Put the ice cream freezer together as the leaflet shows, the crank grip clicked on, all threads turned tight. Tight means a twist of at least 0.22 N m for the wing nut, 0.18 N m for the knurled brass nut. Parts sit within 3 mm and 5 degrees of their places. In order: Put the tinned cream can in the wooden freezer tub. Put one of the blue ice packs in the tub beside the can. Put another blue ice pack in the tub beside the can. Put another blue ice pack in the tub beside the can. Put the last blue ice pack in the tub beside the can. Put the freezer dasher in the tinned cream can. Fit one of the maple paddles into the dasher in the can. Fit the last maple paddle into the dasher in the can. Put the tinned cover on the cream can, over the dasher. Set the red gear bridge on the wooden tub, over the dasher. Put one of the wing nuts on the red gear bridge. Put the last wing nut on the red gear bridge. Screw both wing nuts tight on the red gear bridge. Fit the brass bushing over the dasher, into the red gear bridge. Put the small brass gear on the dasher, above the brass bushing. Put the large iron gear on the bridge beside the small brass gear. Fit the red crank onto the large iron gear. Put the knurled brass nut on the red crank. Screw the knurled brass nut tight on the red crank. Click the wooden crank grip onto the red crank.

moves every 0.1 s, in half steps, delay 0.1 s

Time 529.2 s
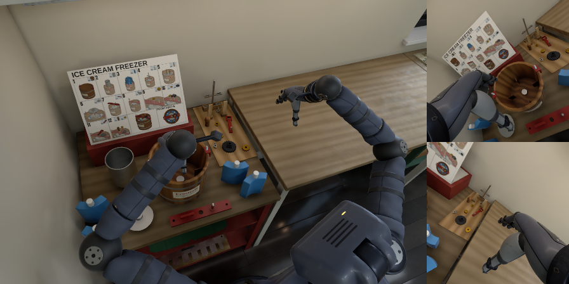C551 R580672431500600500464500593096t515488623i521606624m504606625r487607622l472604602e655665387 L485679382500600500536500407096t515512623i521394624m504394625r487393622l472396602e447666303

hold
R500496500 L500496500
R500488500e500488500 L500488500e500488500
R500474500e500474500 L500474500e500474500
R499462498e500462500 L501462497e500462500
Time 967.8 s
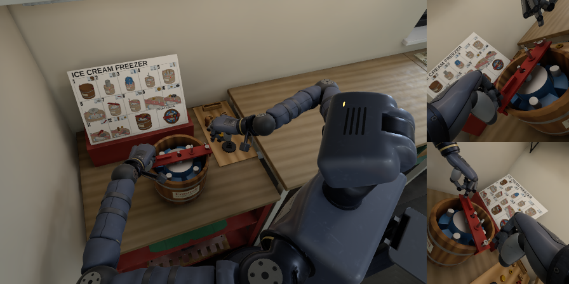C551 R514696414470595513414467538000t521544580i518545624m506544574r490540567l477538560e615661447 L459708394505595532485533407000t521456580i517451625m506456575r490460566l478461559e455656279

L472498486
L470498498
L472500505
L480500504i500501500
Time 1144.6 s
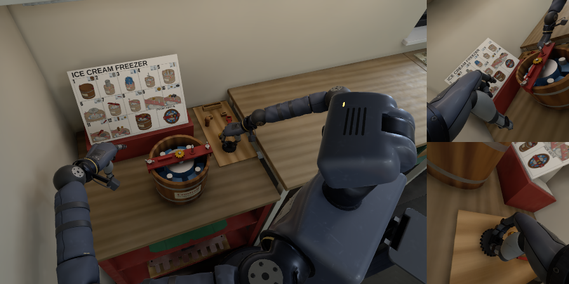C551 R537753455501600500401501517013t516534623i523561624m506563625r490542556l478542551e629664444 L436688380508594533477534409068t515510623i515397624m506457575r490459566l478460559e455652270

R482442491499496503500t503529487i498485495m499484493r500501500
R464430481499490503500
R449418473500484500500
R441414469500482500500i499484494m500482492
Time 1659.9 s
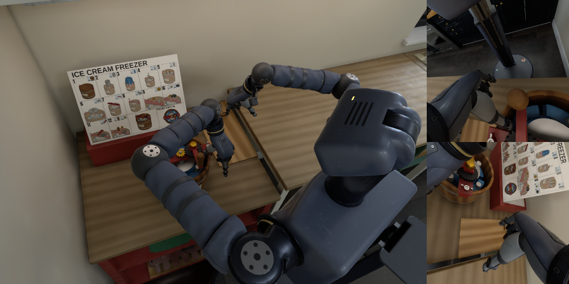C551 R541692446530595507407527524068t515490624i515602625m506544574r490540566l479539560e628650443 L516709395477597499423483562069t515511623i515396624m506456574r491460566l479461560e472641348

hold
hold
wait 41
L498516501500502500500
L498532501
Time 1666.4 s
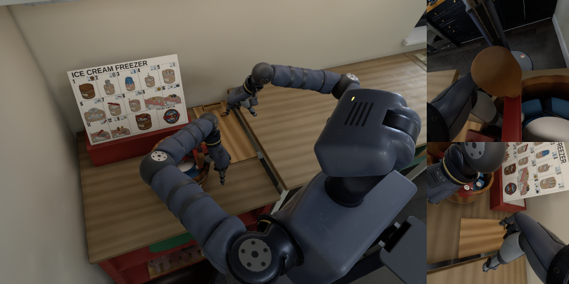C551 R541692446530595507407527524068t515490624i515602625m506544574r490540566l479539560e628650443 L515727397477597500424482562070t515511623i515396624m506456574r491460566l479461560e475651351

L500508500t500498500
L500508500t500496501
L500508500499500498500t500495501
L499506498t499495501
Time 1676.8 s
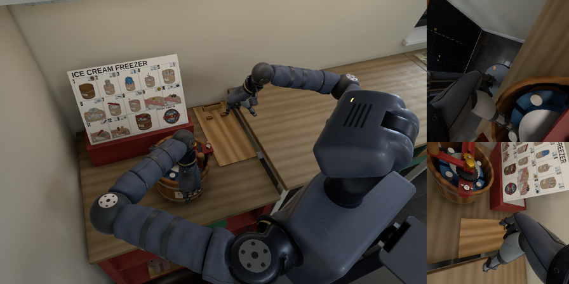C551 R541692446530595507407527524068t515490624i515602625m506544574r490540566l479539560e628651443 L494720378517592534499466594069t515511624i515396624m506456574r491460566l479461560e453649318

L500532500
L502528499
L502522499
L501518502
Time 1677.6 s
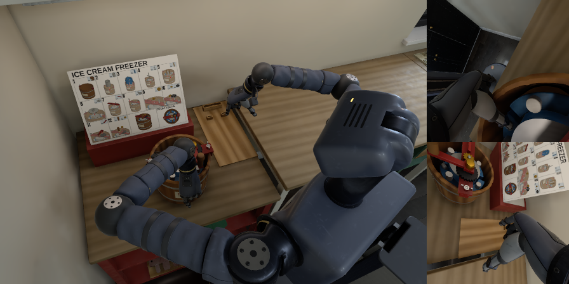C551 R541692446530595507407527524068t515490624i515602625m506544574r490540566l479539560e628651443 L494730378517592534499465594069t515511623i515396624m506456574r491460566l479461560e455655320

hold
L500504500
L500506500
L502508499
L502508499
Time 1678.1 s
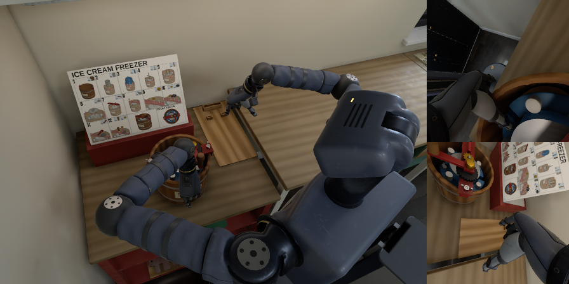C551 R541692446530595507407527524068t515490624i515602625m506544574r490540566l479539560e628651443 L494730379517592535499465594070t515512623i515396624m506456574r491460566l479461560e455655320

Lt500498501e502498506
Lt500497501
L502506499t500496501
L503506497
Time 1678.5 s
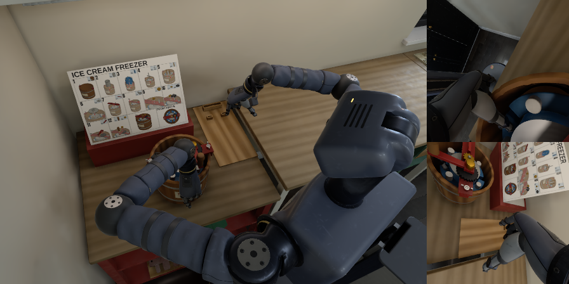C551 R541692446530595507407527524068t515490624i515602625m506544574r490540566l479539560e628651443 L495730379517592535499465594071t515513623i515396624m506456574r491460566l479461560e455654320

Lt501495501
L503504497
L505504496t500493502
hold
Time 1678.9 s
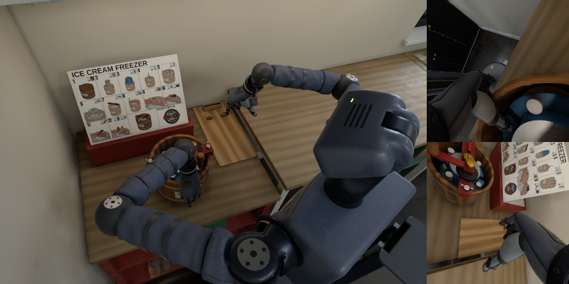C551 R541692446530595507407527524068t515490624i515602625m506544574r490540566l479539560e628651443 L495731378517592535499465593072t515514622i515396624m506456574r491460566l479461560e455655320

Lt500492503
hold
Lt500491502
Lt499491502
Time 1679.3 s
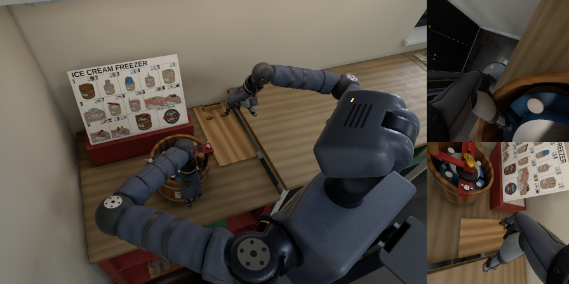C551 R541692446530595507407527524068t515490624i515602625m506544574r490540566l479539560e628651443 L495730378517592535499465593071t516513623i515396624m506456574r491460566l479461560e455655320

Lt499491502
hold
Lt500491502
hold
L501506497496500499500t501493502
Lt501494501
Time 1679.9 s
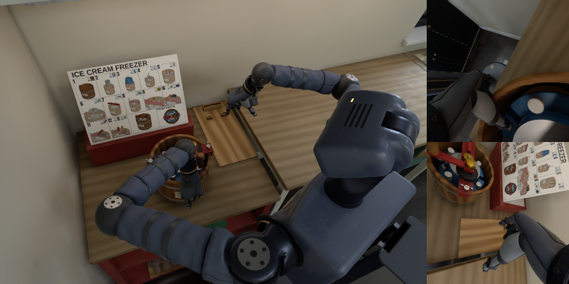C551 R541692446530595507407527524068t515490624i515602625m506544574r490540566l479539560e628651443 L495730378517592535499464593070t514511623i515396624m506456574r491460566l479461560e454655319

hold
Lt500494501
hold
hold
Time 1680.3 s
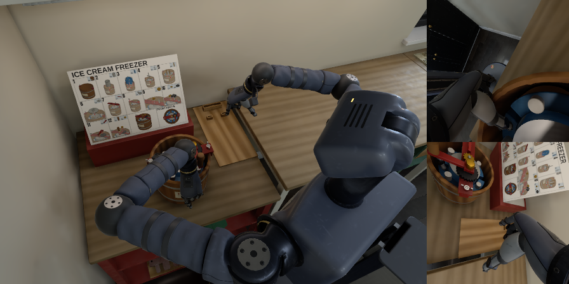C551 R541692446530595507407527524068t515490624i515602625m506544574r490540566l479539560e628651443 L495730378517592535498465593069t514511623i515396624m506456574r491460566l479461560e455655320

Lt501495501
hold
hold
hold
hold
Lt502496501
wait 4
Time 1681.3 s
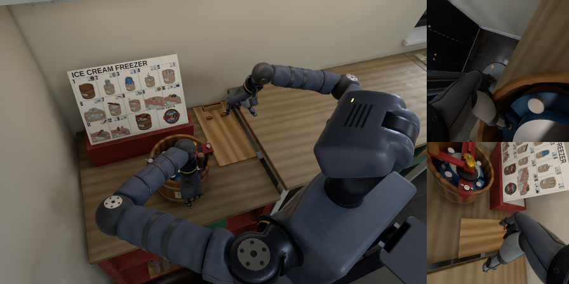C551 R541692446530595507407527524068t515490624i515602625m506544574r490540566l479539560e628651443 L495730378517592535498465594070t515512623i515396624m506456574r491460566l479461560e455655320

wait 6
L501504497
hold
L499502498t500495501
hold
L499502498t500495501
hold
L499502498
L499500498
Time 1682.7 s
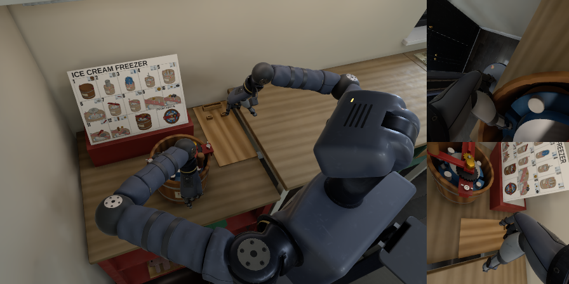C551 R541692446530595507407527524068t515490624i515602625m506544574r490540566l479539560e628651443 L495730378517592535499465594069t515510623i515396624m506456574r491460566l479461560e455654320

hold
L500500500
L500498500
L500496500t501497500
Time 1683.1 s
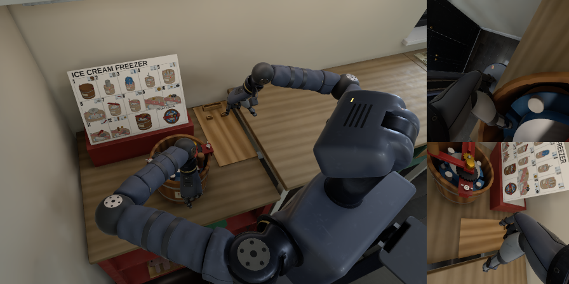C551 R541692446530595507407527524068t515490624i515602625m506544574r490540566l479539560e628651443 L495730378517592534499466594067t515509623i515396624m506456574r491460566l479461560e455654320

L500494500
L497488499
L497482499t500502501
L497474499t500504500
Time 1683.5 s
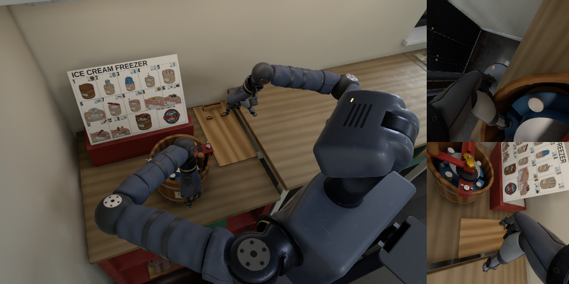C551 R541692446530595507407527524068t515490624i515602625m506544574r490540566l479539560e628651443 L495727378517593534499466594066t516507624i515396624m506456574r491460566l479461560e454653320

L496468499
L496466499t500502500
L498466501t499501500
L500466500
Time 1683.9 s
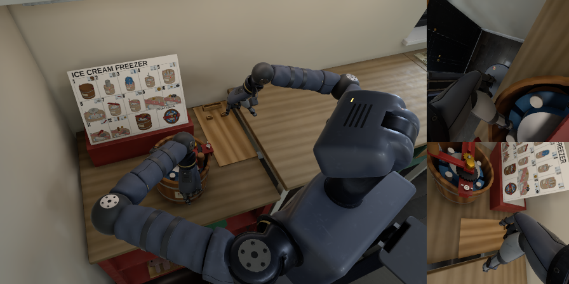C551 R541692446530595507407527524068t515490624i515602625m506544574r490540566l479539560e628651443 L494721378517593534498466594069t516510623i515396624m506456574r491460566l479461560e454651319

L500466500e497476499
L500466500
L500468500
L502482499
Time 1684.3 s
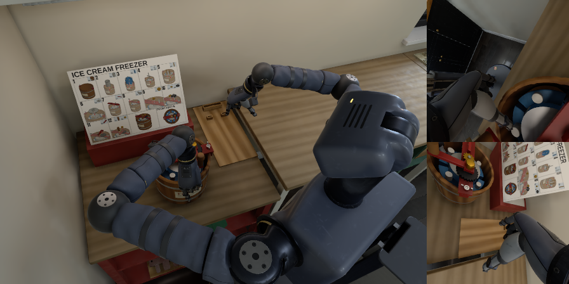C551 R541692446530595507407527524068t515490624i515602625m506544574r490540566l479539560e628651443 L494714378517593534499466594069t515510624i515396624m506456574r491460566l479461560e453646318

hold
L500500500
hold
L497500499499502503500
L486496496493504511500
L472492493486504520500
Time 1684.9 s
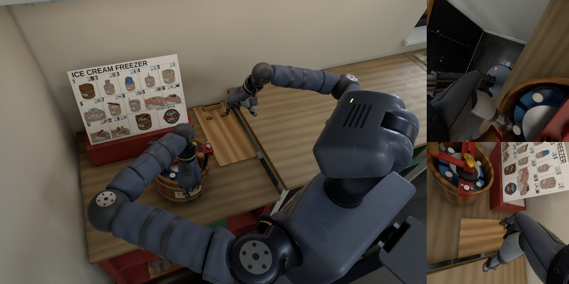C551 R541692446530595507407527524068t515490624i515602625m506544574r490540566l479539560e628651443 L494712378517593533499466594069t515510624i515396624m506456574r491460566l479461560e453645318

L465492489480504523500
L465492491482506523500
L479496494490504514500
hold
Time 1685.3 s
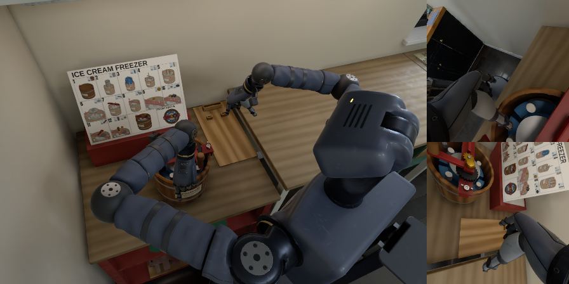C551 R541692446530595507407527524068t515490624i515602625m506544574r490540566l479539560e628651443 L487711376503598522507478597069t515510624i515396624m506456574r491460566l479461560e455642323

hold
hold
L501514497498500501500
L503530495
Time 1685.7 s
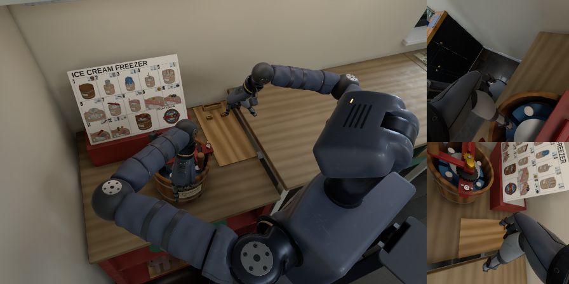C551 R541692446530595507407527524068t515490624i515602625m506544574r490540566l479539560e628651443 L486711375501598520508480598069t515510624i515396624m506456574r491460566l479461560e455642323

L501538496
L501538497
L499536498e504514507
L502536499e504514507
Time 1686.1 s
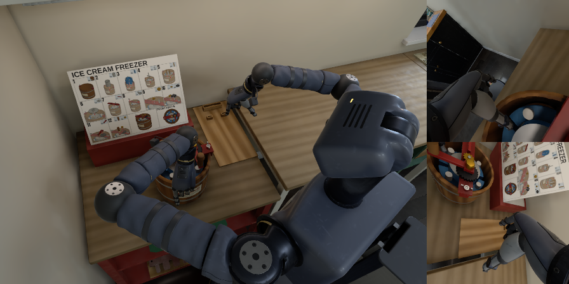C551 R541692446530595507407527524068t515490624i515602625m506544574r490540566l479539560e628650443 L486720374501598519508481598069t515510624i515396624m506456574r491460566l479461560e456646324

L500532500e504514505
L500528500e501512502
L499518503
L499516503
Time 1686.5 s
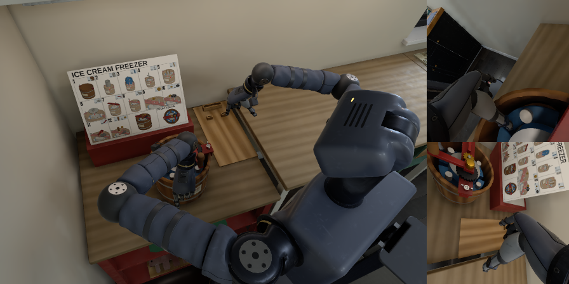C551 R541692446530595507407527524068t515490624i515602625m506544574r490540566l479539560e628651443 L486726375501598519508481598069t515510624i515396624m506456574r491460566l479461560e456648325

L499512503
L500510500
hold
L500502500
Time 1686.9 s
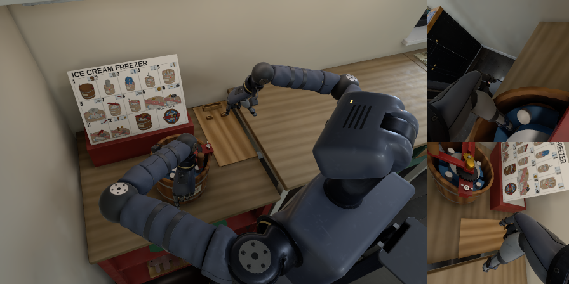C551 R541692446530595507407527524068t515490624i515602625m506544574r490540566l479539560e628651443 L486728375501598520508480598069t515511623i515396624m506456574r491460566l479461560e456650326

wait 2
L498502501
L496504501
L496506501
L496508501
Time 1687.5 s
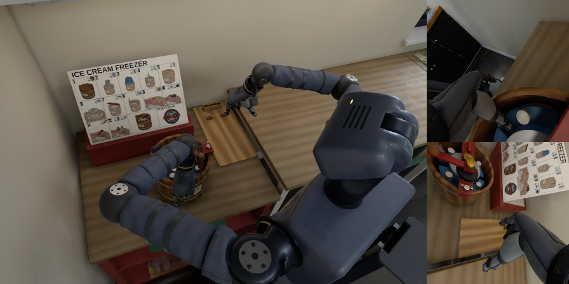C551 R541692446530595507407527524068t515490624i515602625m506544574r490540566l479539560e628651443 L485728375501598520508480598070t514511623i515396624m506456574r491460566l479461560e456650325

L498510501t502499500
Lt503498501
L500508500
L498508501
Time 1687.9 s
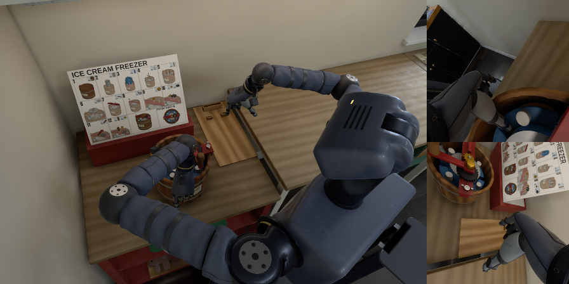C551 R541692445530595507407527524068t515490624i515602625m506544574r490540566l479539560e628651443 L485728375501598521508479597071t513513623i515396624m506456574r491460566l479461560e456650325

Lt504496502
L496508499t504495502
L494508500
L494508500t505495502
L494508500t506494502
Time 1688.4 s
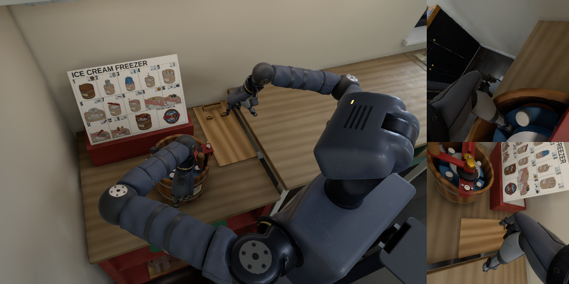C551 R541692445530595507407527524068t515490624i515602625m506544574r490540566l479539560e628651443 L485728375501598521509479597071t513513623i515396624m506456574r491460566l479461560e456650325

L494508500
L494508500t507494502
Lt508493502
hold
Lt509493503
Lt509492503
hold
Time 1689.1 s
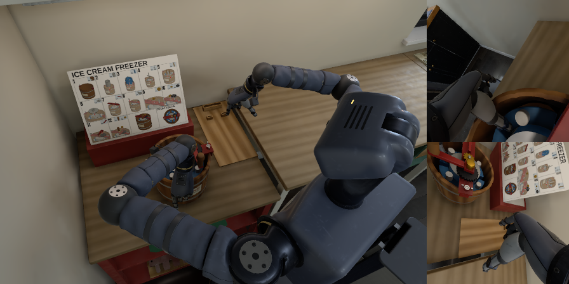C551 R541692445529595507407527524068t515490624i515602625m506544574r490540566l479539560e628651443 L485728375502598521509479597071t513512623i515396624m506456574r491460566l479461560e456650324

Lt509492503
Lt509492503
L493508498t510491503
L491508499
hold
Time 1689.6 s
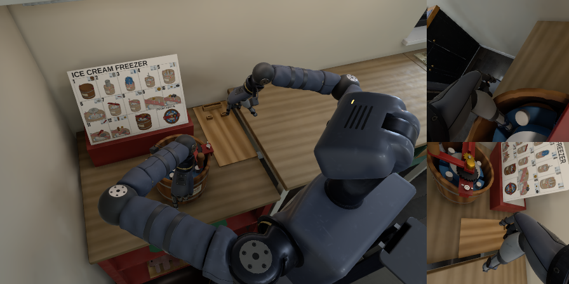C551 R541692446529595507407527524068t515490624i515602625m506544574r490540566l479539560e628651443 L485728375502598521509479597070t514511623i515396624m506456574r491460566l479461560e456650324

L491508499
hold
L491508497
Lt508491503
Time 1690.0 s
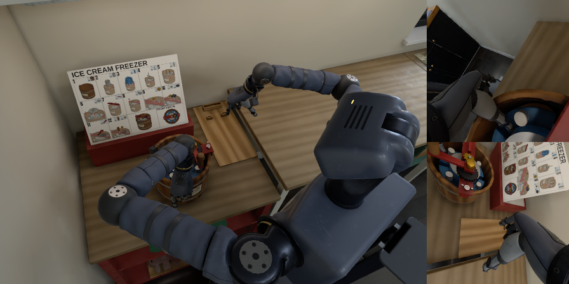C551 R541692445529595507407527524068t515490624i515602625m506544574r490540566l479539560e628651443 L484728375502598521509479597070t515511623i515396624m506456574r491460566l479461560e456650324

hold
Lt508490503
hold
Lt507490503
hold
L493510498
Lt506490503
L492510496
L491510497
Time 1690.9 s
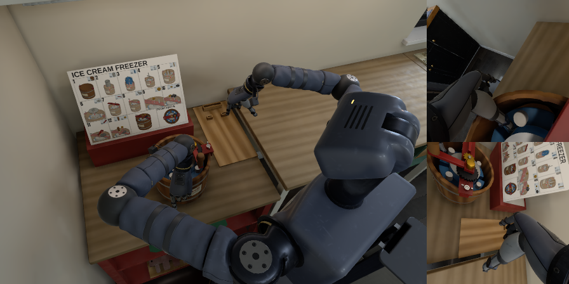C551 R541692445529595507407527524068t515490624i515602625m506544574r490540566l479539560e628651443 L483728375501598521509479597070t516511623i515396624m506456574r491460566l479461560e456650324

hold
L492508496t507489503
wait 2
Lt507490502
hold
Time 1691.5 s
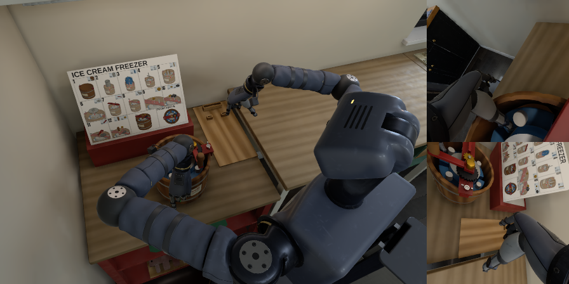C551 R541692446529595507407527524068t515490624i515602625m506544574r490540566l479539560e628651443 L483728375501598521509478597069t515510624i515396624m506456574r491460566l479461560e456650324

hold
L493510498
L492510496
L492510496t507490503
hold
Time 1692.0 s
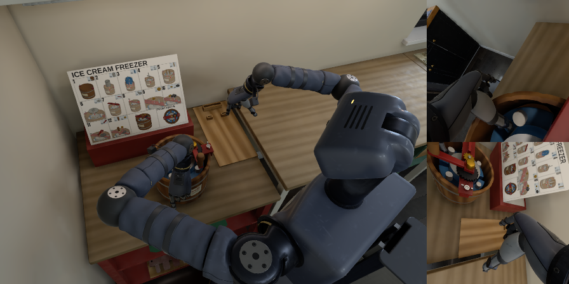C551 R541692446529595507407527524068t515490624i515602625m506544574r490540566l479539560e628651443 L483728375501598522509478597069t515511623i515396624m506456574r491460566l479461560e455650323

hold
Lt508489503
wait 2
L495508497
Lt509489503
L495506497
Lt509489503
L495506497
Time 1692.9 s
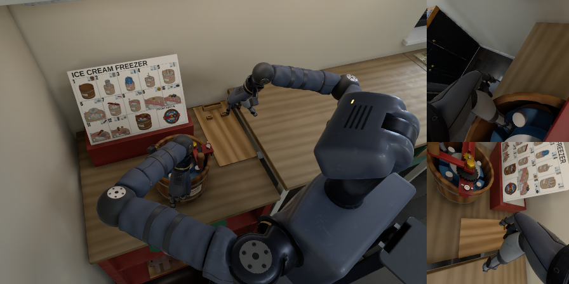C551 R541692446529595507407527524068t515490624i515602625m506544574r490540566l479539560e628651443 L483728375501598521509479597069t515510624i515396624m506456574r491460566l479461560e455650323

L496506499
L496506499
hold
L497504497
Lt507492502
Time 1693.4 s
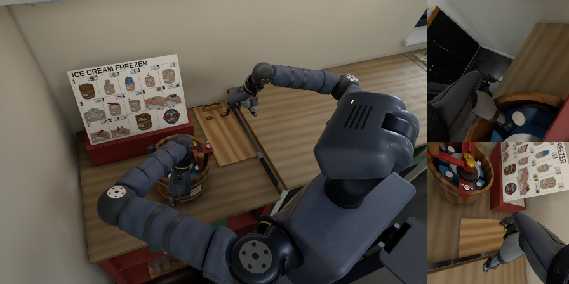C551 R541692446529595507407527524068t515490624i515602625m506544574r490540566l479539560e628651443 L483728375501598521509479597067t516508624i515396624m506456574r491460566l479461560e455650323

L497504497t506493502
L497502499t505494501
L497500499t504494501
L500498500t502496501
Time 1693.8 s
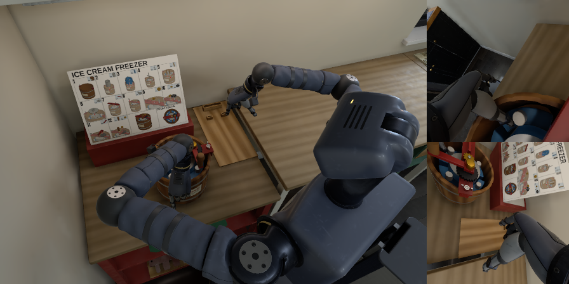C551 R541692446530595507407527524068t515490624i515602625m506544574r490540566l479539560e628651443 L482727375501598521509479597065t520506625i515396624m506456574r491460566l479461560e455650323

L506492498t500498500
L511484496t499499500
L516476497t497503499
L515470499t496506499
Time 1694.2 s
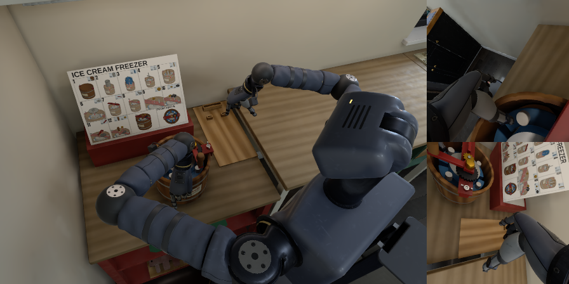C551 R541692446530595507407527524068t515490624i515602625m506544574r490540566l479539560e628651443 L484725374501598520508480598063t520504625i515396624m506456574r491460566l479461560e456649324

L511466501t496506499
L507466502
L503466501
L500466500e497474499
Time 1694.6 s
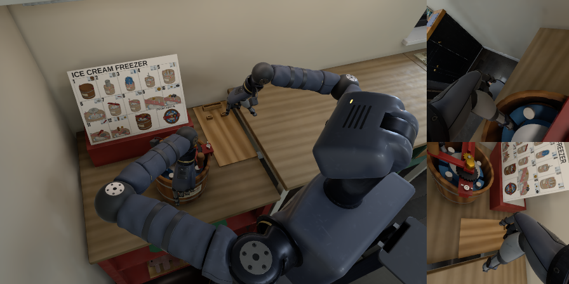C551 R541692446530595507407527524068t515490624i515602625m506544574r490540566l479539560e628651443 L486718374501598519508481598069t515511624i515396624m506456574r491460566l479461560e455646324

L500464500e497476499
L502468499e499482496
L500482500
hold
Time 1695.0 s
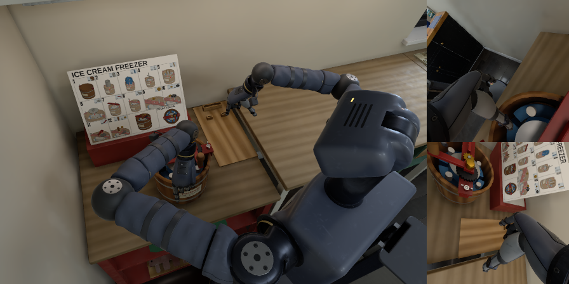C551 R541692446530595507407527524068t515490624i515602625m506544574r490540566l479539560e628651443 L486711374501598519508481598069t515511624i515396624m506456574r491460566l479461560e455641324

L500500500
hold
L499502498
L491512497
L484524495
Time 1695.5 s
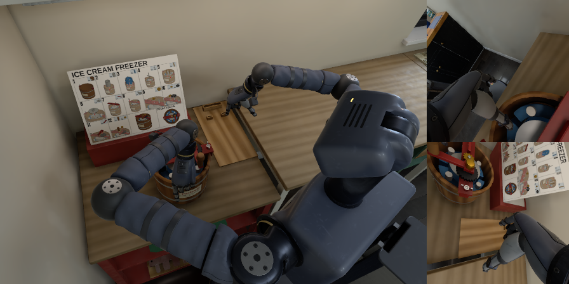C551 R541692446530595507407527524068t515490624i515602625m506544574r490540566l479539560e628651443 L486710374501598519508481598069t515511624i515396624m506456574r491460566l479461560e455641323

L489534498
L496536499
L500538500
L500538500
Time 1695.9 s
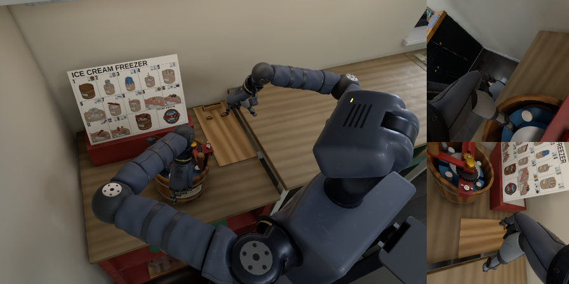C551 R541692446530595507407527524068t515490624i515602625m506544574r490540566l479539560e628651443 L484717374501598519508481598069t515511624i515396624m506456574r491460566l479461560e455645323

L502536499
L500530500
L501524502
L501518502
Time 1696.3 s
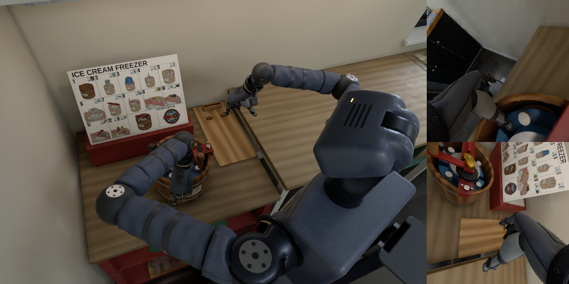C551 R541692446530595507407527524068t515490624i515602625m506544574r490540566l479539560e628651443 L484725374501598519508481598069t515511624i515396624m506456574r491460566l479461560e456649324

L503512501
L502510499
hold
hold
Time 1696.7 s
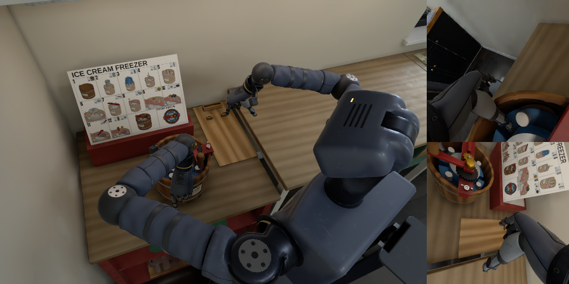C551 R541692446530595507407527524068t515490624i515602625m506544574r490540566l479539560e628651443 L484728374501598519508481598070t515511623i515396624m506456574r491460566l479461560e456651324

hold
L500504500
L500508500
L500510500t500498500
L500510500
